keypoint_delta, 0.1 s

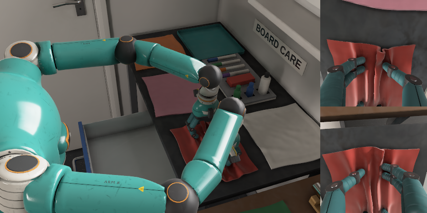R 181 804 599, 0 100 0, -95 0 -30, 38, tips 0 -29 146, 12 26 146, -12 26 146. L 141 804 743, -1 100 -1, 95 1 30, 39, tips 0 29 145, 12 -27 146, -12 -27 146. Base. Camera 1622, -1 68 73, 100 1 0

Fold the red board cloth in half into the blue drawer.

R500502500476501492522501506t500517495i500488497m500488497 L500502500471500491528501509t500479494i500516496m500516496 B500500500
